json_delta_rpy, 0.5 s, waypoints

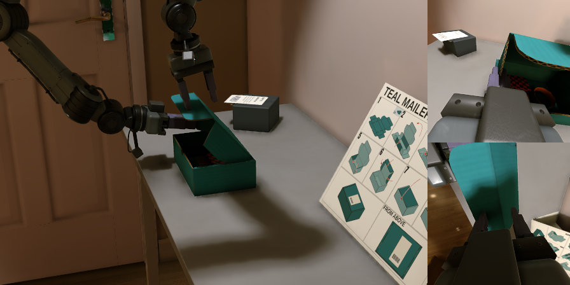R 368 -34 203, 20 -1 -98, 98 -5 20, 54. L 376 95 104, 98 -1 -21, -2 -100 -1, 6. Base. Camera -63 -1580 706, 27 90 -36, 95 -30 -4

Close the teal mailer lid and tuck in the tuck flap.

{"right": {"position": {"x": 12.6, "y": 0.2, "z": -32.5}, "rotation": {"roll": 0.1, "pitch": -0.1, "yaw": 0.0}}, "left": {"position": {"x": 0.5, "y": -0.1, "z": 1.2}, "rotation": {"roll": 0.0, "pitch": 0.1, "yaw": 0.2}, "grip": 0.00}, "base": {"forward": 0.0, "left": -0.4, "turn_left": 0.0}}
